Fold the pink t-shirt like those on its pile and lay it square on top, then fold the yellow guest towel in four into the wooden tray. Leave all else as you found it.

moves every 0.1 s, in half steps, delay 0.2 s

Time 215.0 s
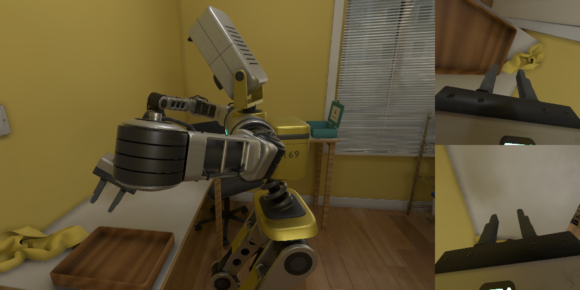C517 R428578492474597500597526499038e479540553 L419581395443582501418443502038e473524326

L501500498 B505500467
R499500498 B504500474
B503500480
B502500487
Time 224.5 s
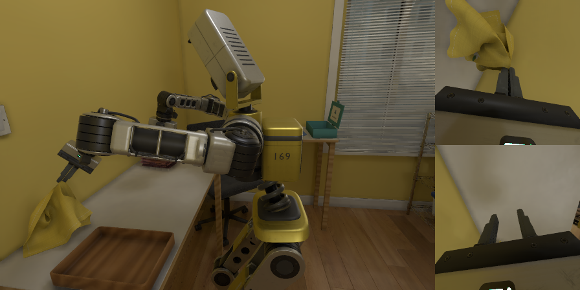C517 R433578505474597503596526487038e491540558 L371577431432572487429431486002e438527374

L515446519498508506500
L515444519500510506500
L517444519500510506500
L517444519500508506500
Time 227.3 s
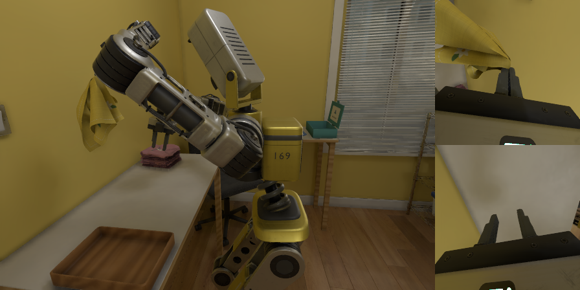C517 R433578505474597503596526487038e491540558 L407497452417549527454413515002e457494369

L515476498
hold
hold
L500500500
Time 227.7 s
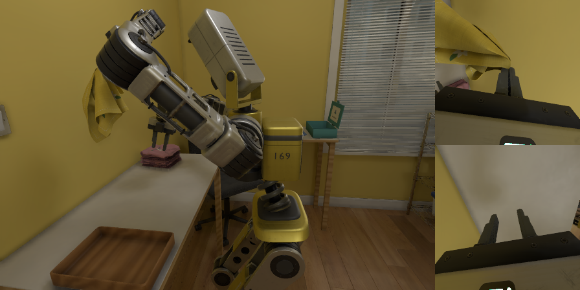C517 R433578505474597503596526487038e491540558 L410493451417547530455412516002e459493368

hold
hold
hold
hold
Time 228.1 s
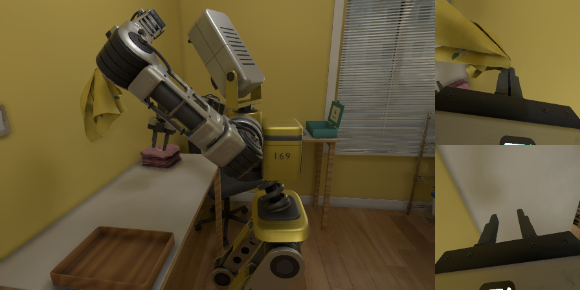C517 R433578505474597503596526487038e491540558 L410493451417547530455412516002e459493368

hold
hold
hold
hold
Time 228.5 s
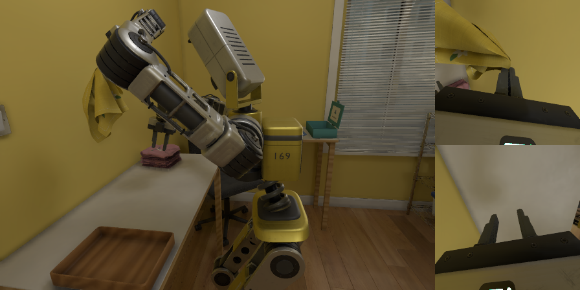C517 R433578505474597503596526487038e491540558 L410493451417547530455412516002e459493368

hold
hold
hold
hold
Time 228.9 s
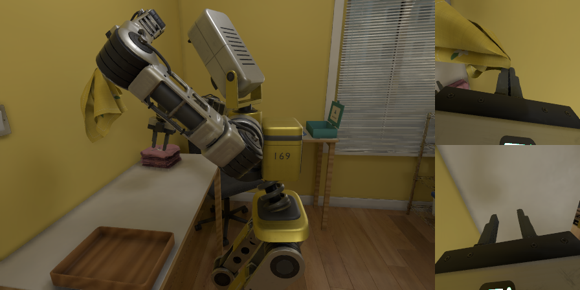C517 R433578505474597503596526487038e491540558 L410493451417547530455412516002e459493368

hold
hold
hold
hold
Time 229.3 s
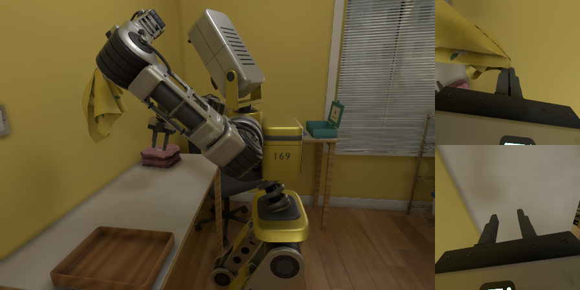C517 R433578505474597503596526487038e491540558 L410493451417547530455412516002e459493368

hold
hold
hold
hold
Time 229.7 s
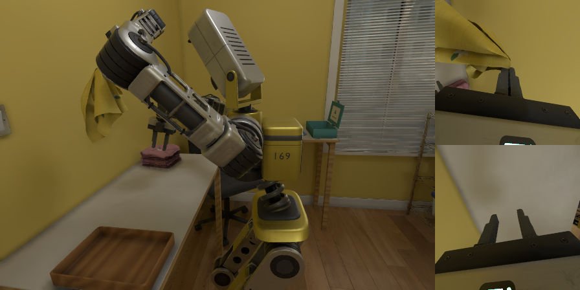C517 R433578505474597503596526487038e491540558 L410493451417547530455412516002e459493368

hold
hold
hold
hold
hold
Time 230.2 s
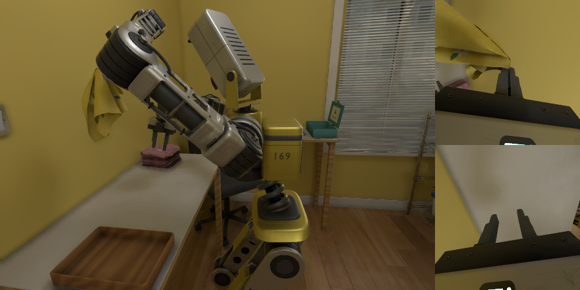C517 R433578505474597503596526487038e491540558 L410493451417547530455412516002e459493368

hold
hold
hold
hold
hold
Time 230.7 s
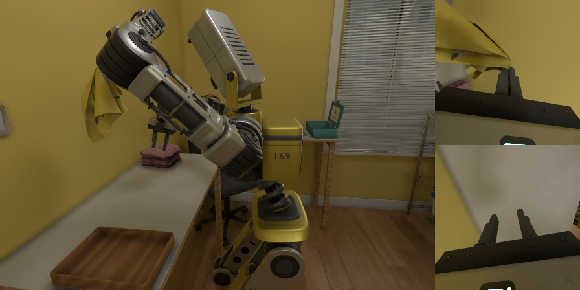C517 R433578505474597503596526487038e491540558 L410493451417547530455412516002e459493368

hold
hold
hold
hold
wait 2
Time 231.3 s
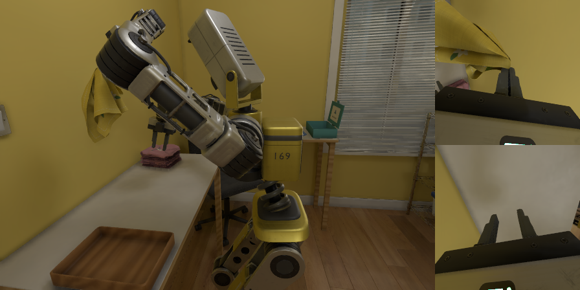C517 R433578505474597503596526487038e491540558 L410493451417547530455412516002e459493368

hold
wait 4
R501492496486502504503
R504486493473506507505
R506484493469506508500
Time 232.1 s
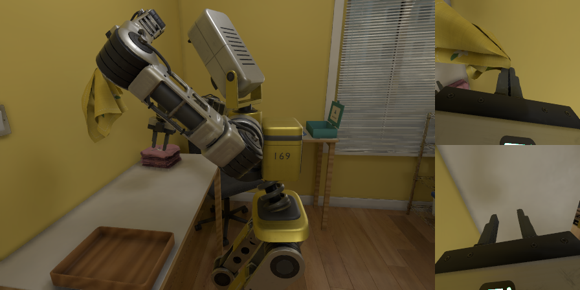C517 R433577504473596500595527485041e492540559 L410493451417548530455412516002e459493368

R505484491466506509500
R503482490466506509500
R504484493468506510504
R504484493469506508500
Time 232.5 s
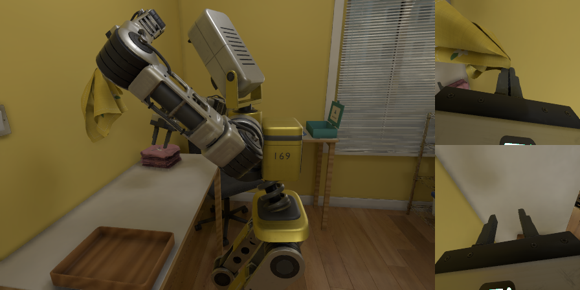C517 R434574503467592480593527475043e502543563 L410493451417547530455412516002e459493368

R505484491467506507500
R505484491466506509500
R504484493468506510504
R504484493468506510500
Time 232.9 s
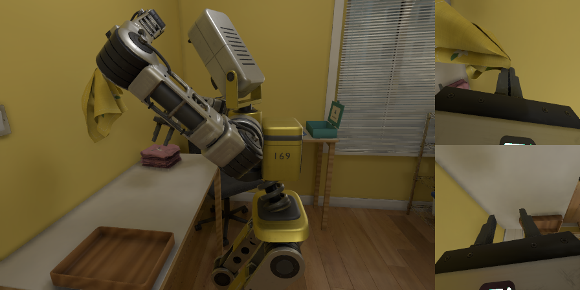C517 R435571501461583460590525464047e512544566 L410493451417548530455412516002e459493368

R505484491466506509500
R505484491467506507500
R504484493469506508504
R505484491468504510500
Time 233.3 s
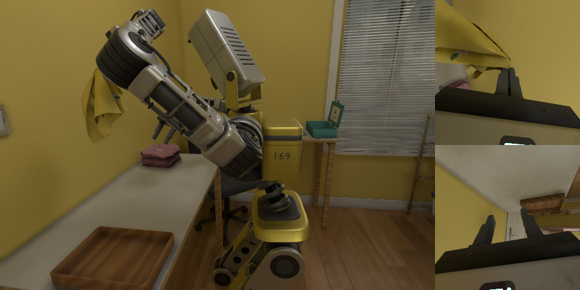C517 R436567499453566442586520453051e523545567 L410493451417547530455412516002e459493368

R505482491468504510500
R504482493467506507500
R504484493467506507503
R505484491468506510500
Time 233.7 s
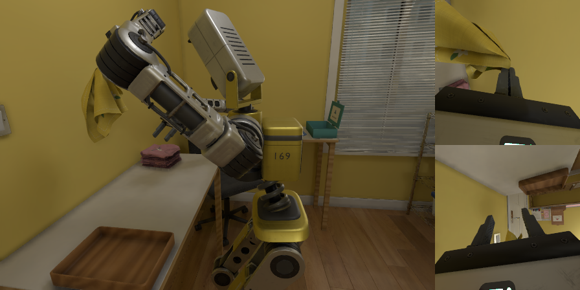C517 R437563497447547430583512445055e531545567 L410493451417547530455412516002e459493368

R505484491468506510500
R505484491468506510500
R502484492471506508500
R501490496482504505500
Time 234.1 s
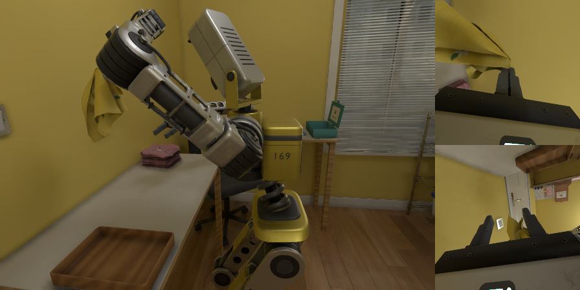C517 R438560495441528424580505440058e537544567 L410493451417547530455412516002e459493368

R500496500493502502503
hold
hold
hold
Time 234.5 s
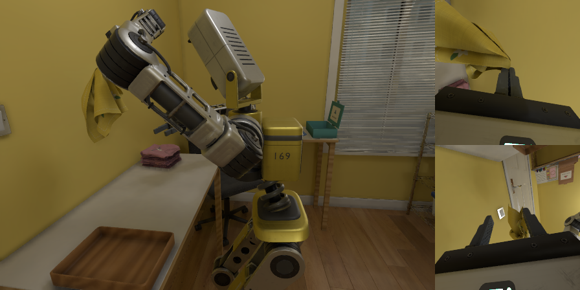C517 R438558495439517423578500438061e538544566 L410493451417547530455412516002e459493368

hold
R490476483503500497496
R482454468505500495492
R479446463505502495500
R479446463505502495497
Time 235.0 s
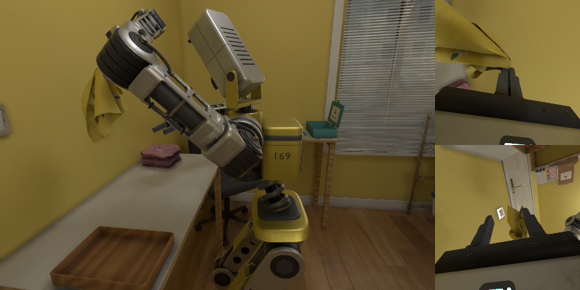C517 R437553491439520423578500438053e534544567 L410493451417547530455412516002e459493368

R480444461505502495500
R477444462504502495496e434490500 Le501500498
R477446462504502493500
R479446463506502493497
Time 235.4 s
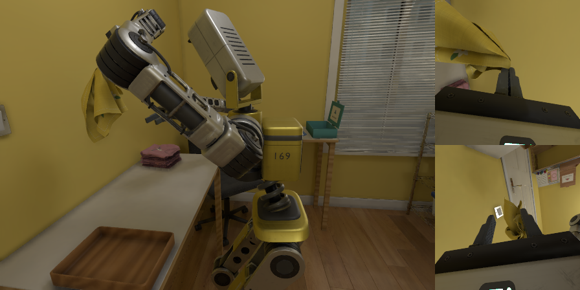C517 R432541483439525425578500437046e520545567 L410493451417547530455412516002e459493368

R480446461505502495500
R479446463505502495496
R479446463505502495500
R481450465505502495500
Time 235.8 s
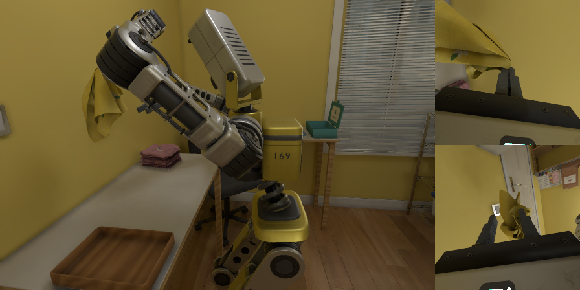C517 R428529474439531427577500436039e505539564 L410493451417547530455412516002e459493368

R488468478
hold
hold
hold
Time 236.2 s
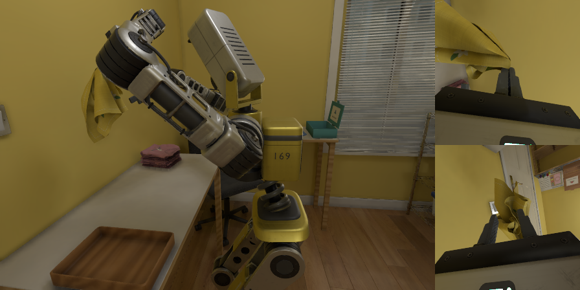C517 R425522469439535429576500435039e497534561 L410493451417547530455412516002e459493368

hold
hold
hold
hold
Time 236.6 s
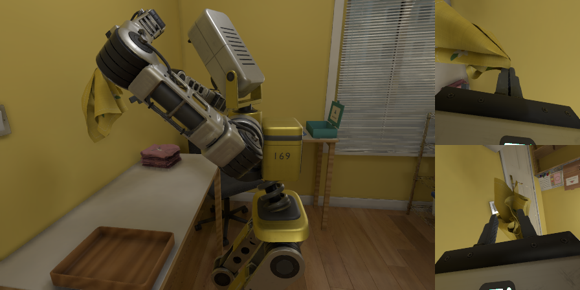C517 R425522470439534428576500435039e497535561 L410493451417547530455412516002e459493368

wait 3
R499502498500500500497
R486508484
R474514468
R469518462
R471516465500500500495
R475514470e473490484
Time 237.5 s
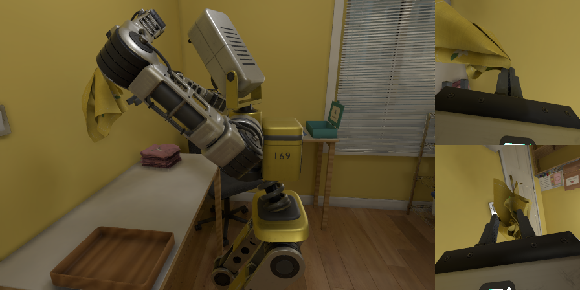C517 R421524465439535428576500435036e491534558 L410493451417548530455412516002e459493368

R478512475e477492485
R479510477
R481512478
R483510481
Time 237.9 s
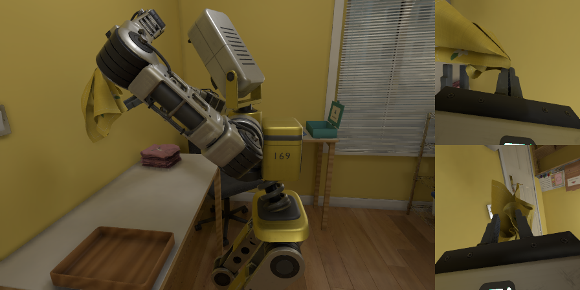C517 R416527458439534428576500435031e485533554 L410493451417547530455412516002e459493368

R485508481
R486508484
R488508484
R489506488
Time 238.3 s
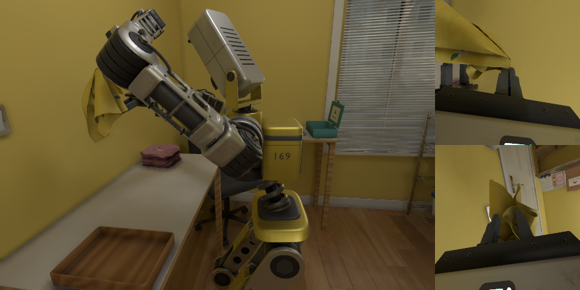C517 R412529454439535428576500436031e481533551 L410493451417547530455412516002e459493368

R490504491
R495502495
hold
R500500500500500500497
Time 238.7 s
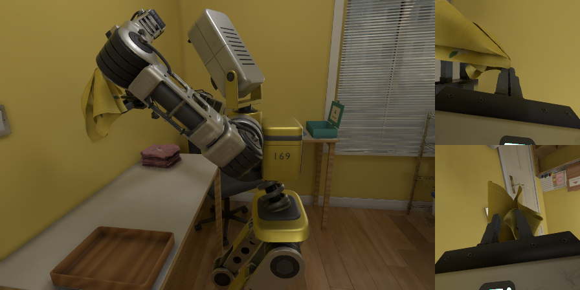C517 R410531451439535428576500435031e479533549 L410493451417547530455412516002e459493368

hold
hold
hold
hold
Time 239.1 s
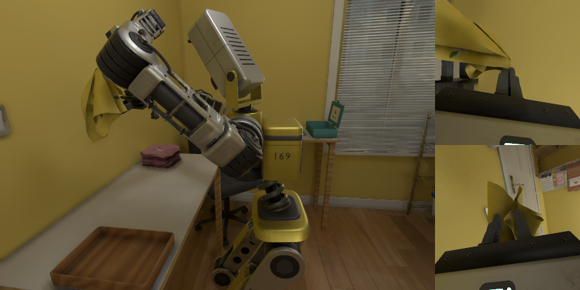C517 R410531451439535428576500435028e479533549 L410493451417547530455412516002e459493368

hold
hold
hold
R500500500500500500492
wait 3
R500500500500500500490
hold
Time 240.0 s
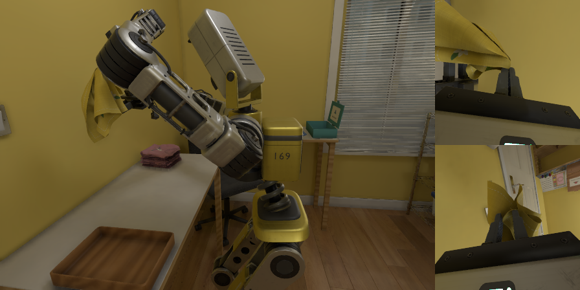C517 R410531451439535428576500435020e479533549 L410493451417547530455412516002e459493368

hold
hold
hold
hold
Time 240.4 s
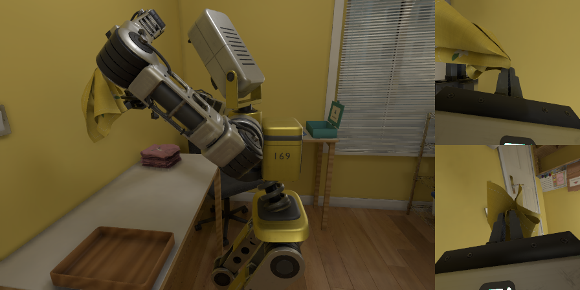C517 R410531451439535428576500435010e479533549 L410493451417547530455412516002e459493368

hold
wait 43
R500500500500500500495
R500500500500500500495
hold
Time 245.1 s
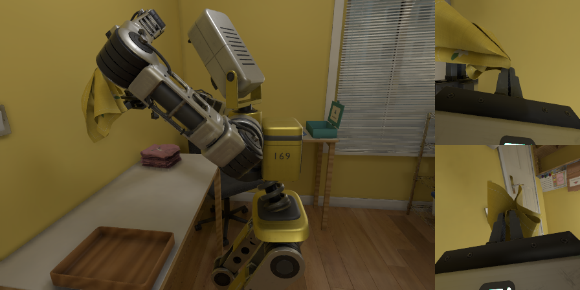C517 R410531451439535428576500435010e479533549 L410493451417547530455412516002e459493368

hold
hold
hold
hold
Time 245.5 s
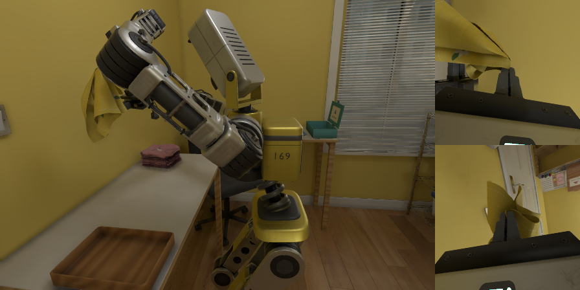C517 R410531451439535428576500435002e479533549 L410493451417547530455412516002e459493368

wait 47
R506498514508498500500 L502508499506500493500
R513498529516496502500 L505514497510498486500
R513496533518496503500 L505516495511496482500
R513496533518498501500 L505516495511496482500
R514496531518498501500 L505516495512498480500
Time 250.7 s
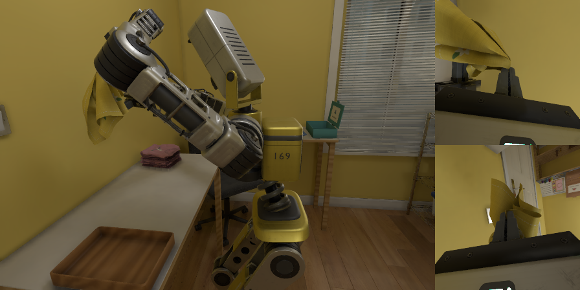C517 R412530456440540431578507437002e481532551 L411495451421552532448415510002e458494367

R514496531518496501500 L505516495512498480500
R512496532518496501500 L505516495511496482500
R512498532518496501500e518486509 L505516495511496482500
R513498533518496501500 L507516496511496482500
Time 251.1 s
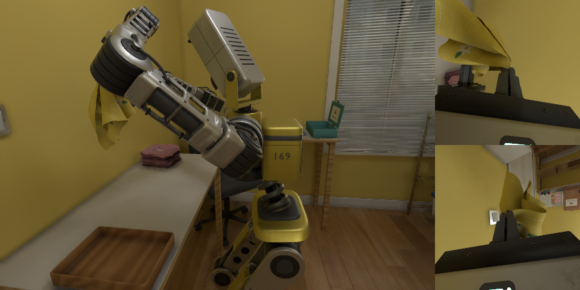C517 R415529463441549435579516441002e485530553 L412499450428560536437423501002e457497365

R514498531520496502500 L507516496512498480500
R513496533520496504500 L505516495512498480500
R512496532518496503500 L504516495511496482500
R513498533518496501500 L505516495511496482500
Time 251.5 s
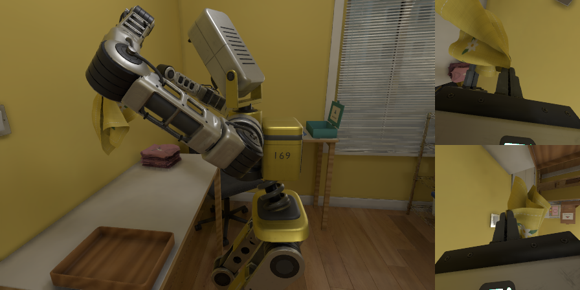C517 R418529470442557441580526446002e488528555 L414502449436566540427432493002e455499363

R513496529516498501500 L505516495511498482500
R508496517510498501500 L503510497505498489500
R502500507 L502502501501500496500
L501500502
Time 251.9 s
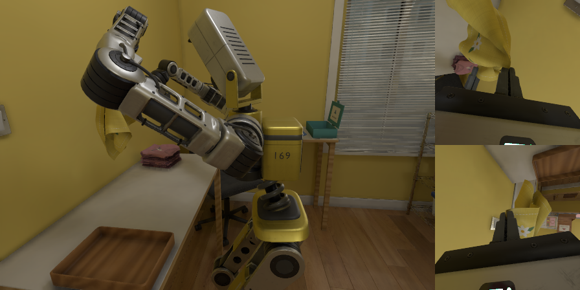C517 R420528476443562447581533452002e490527556 L415505448443570543420442487002e454501361

L500500500500500500500
hold
hold
hold
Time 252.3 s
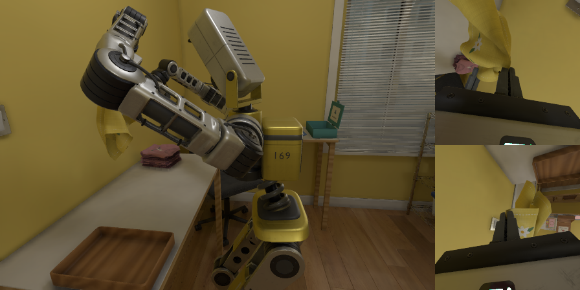C517 R420528477443562447581533452002e491527556 L415506448443570543420442487002e453501361

hold
hold
hold
hold
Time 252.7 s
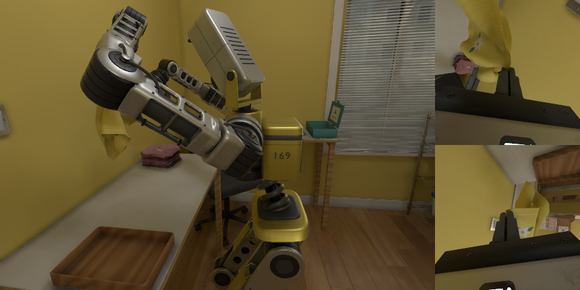C517 R420528476443562447581533452002e491527556 L415505448443570543420442487002e453501361

hold
hold
hold
hold
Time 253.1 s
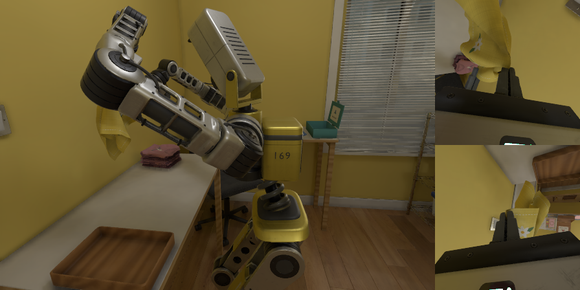C517 R420528476443562447581533452002e491527556 L415505448443570543420442487002e453501361

hold
hold
hold
hold
hold
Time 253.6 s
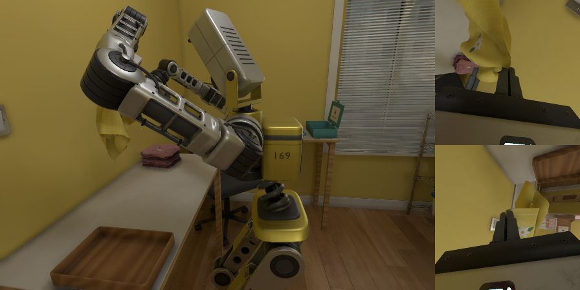C517 R420528476443562447581533452002e491527556 L415505448443570543420442487002e454501361

hold
hold
hold
hold
hold
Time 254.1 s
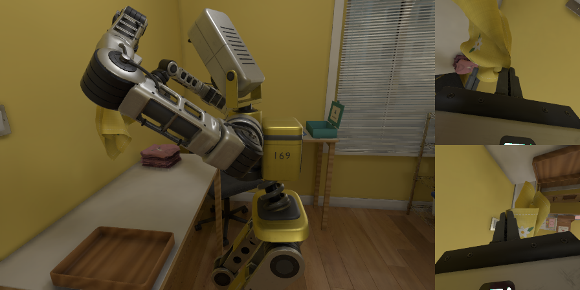C517 R420528476443562447581533452002e491527556 L415505448443570543420442487002e454501361

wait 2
R501504502 L499496496
R500506506 L498494493
R502506509 L498492491
R502506509 L498494491
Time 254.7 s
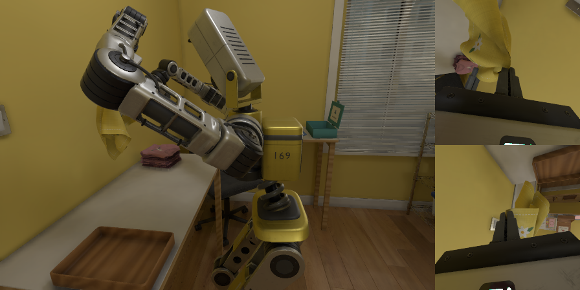C517 R420529477443562447581533452002e491528556 L414505447443570543420442487002e454501361

L500496494
R499502502
hold
hold
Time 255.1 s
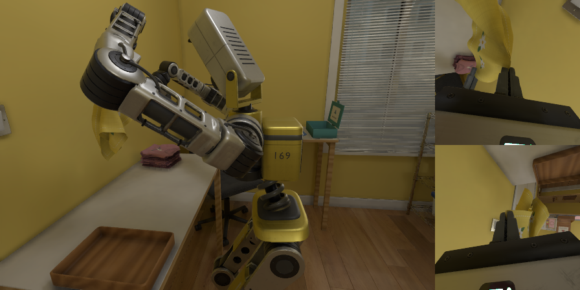C517 R420530478443562446581533452002e492529557 L414504446443570543420442487002e454501360

hold
hold
hold
R501502502 L499498498
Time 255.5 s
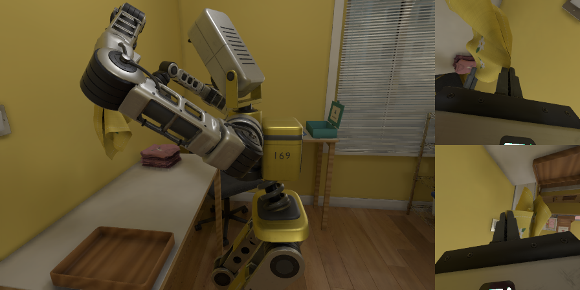C517 R420530478443562447581533452002e492529557 L414504446443570543420442487002e454501360

R501504504 L499496496
R501504504 L500494494
R503504505
L499498496
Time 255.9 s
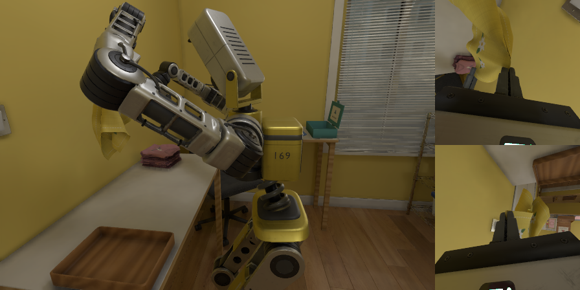C517 R420530479443562446581533452002e492529558 L414503445443570543420442487002e454501360

L499498498
hold
hold
hold
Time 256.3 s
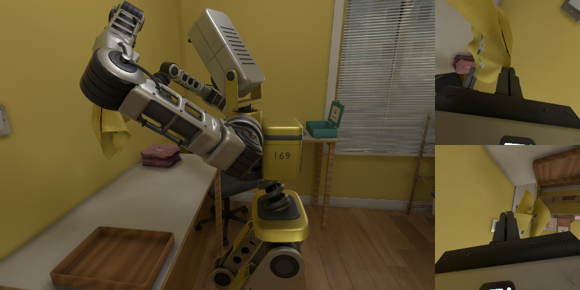C517 R421530479443562446581533452002e493529558 L414503445443570543420442487002e454501360

hold
hold
R499500502
R499502502 L501498498
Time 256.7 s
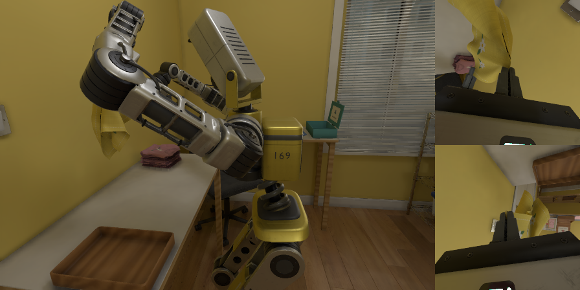C517 R420530479443562446581533452002e493529558 L414503445443570543420442487002e454501360

R501504504 L499496496
R500504506 L500496494
R500504506 L500494494
R500504506 L500496494
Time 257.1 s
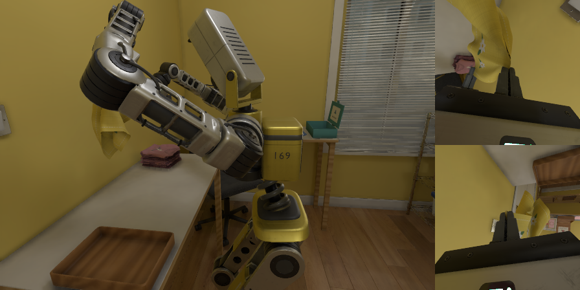C517 R420531480443562446581533452002e493530558 L414503445443570544420442487002e454502359

R501504504 L499496496
hold
hold
R501502502502502499500
